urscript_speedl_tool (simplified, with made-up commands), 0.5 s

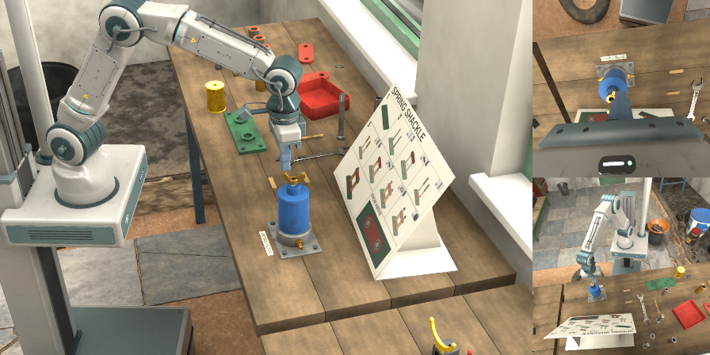R 20 927 1358, 0 100 0, -22 0 98, 0. Base. Camera 1129, -1 58 82, 100 2 0

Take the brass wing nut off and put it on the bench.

speedl(in_tool([-0.026, -0.042, 0.006, 0.00, 0.00, 0.00]), a=5)
rq_move(143)
set_base([0.000, 0.000, -0.002])
